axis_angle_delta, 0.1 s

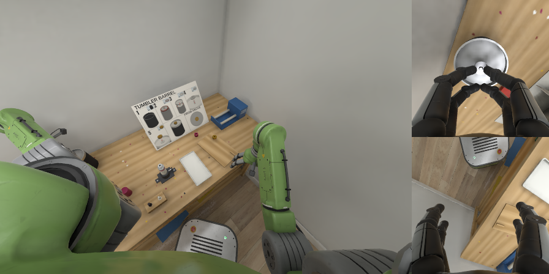R 400 -117 169, 0 0 -100, 18 98 0, 126, tips 18 -74 147, 18 74 147, -18 74 147, -18 -74 147. L 270 772 145, -6 2 -100, -24 -97 -1, 11, tips 18 12 147, 18 -14 146, -18 -8 144, -18 8 144. Base. Camera 104 19 759, 58 13 -80, 22 -98 0

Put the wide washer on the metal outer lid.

left position: 0.0 0.0 -0.5; gripper: 0.0; thumb: 0.0 -0.5 -0.1; index: 0.0 0.6 -0.2; middle: 0.0 0.0 0.0; ring: 0.0 0.0 0.0
base: 0.0 0.0 0.0
